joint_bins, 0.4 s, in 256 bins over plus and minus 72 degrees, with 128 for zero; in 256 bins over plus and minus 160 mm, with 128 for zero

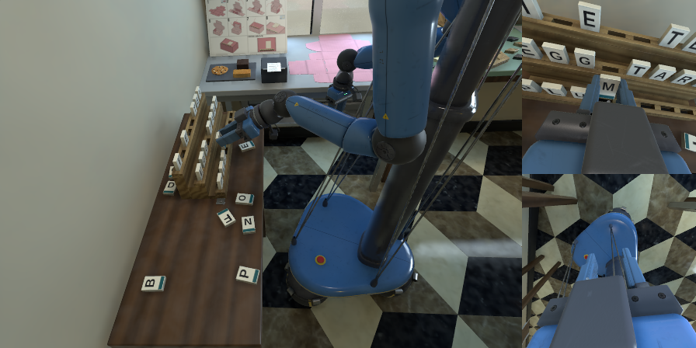R joints -6 -40 114 0 -70 35, 186 -205 804, 7 1 -100, -48 -87 -4, 44. L joints -24 -24 110 -55 -52 70, 440 213 935, 79 35 -50, 41 -91 0, 31. Torso joints 787. Base. Camera 26 763 1489, 32 -60 -73, -91 -42 -5

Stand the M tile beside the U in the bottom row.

128 128 128 128 128 128 118 128 128 127 126 129 130 43 128 128 128 128
